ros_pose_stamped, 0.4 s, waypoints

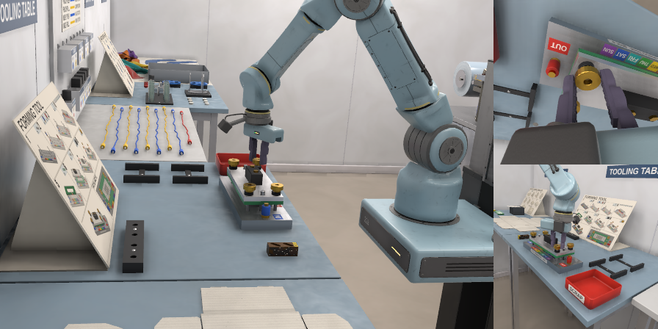R 462 -155 91, 0 0 -100, -55 83 0, 26. Base. Camera 748 1255 480, -18 -94 -27, -98 17 7
pose: {position: {x: 0.4620, y: -0.1545, z: 0.0909}, orientation: {x: 0.288, y: -0.958, z: 0.000, w: 0.000}}
gripper: {position: 0.0265}
base: {forward: 0.0000, left: 0.0000, turn_left: 0.000}

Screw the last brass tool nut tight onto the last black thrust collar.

pose: {position: {x: 0.4497, y: -0.1558, z: 0.0898}, orientation: {x: -0.171, y: -0.985, z: 0.000, w: 0.000}}
gripper: {position: 0.0000}
base: {forward: 0.0000, left: -0.0005, turn_left: 0.000}
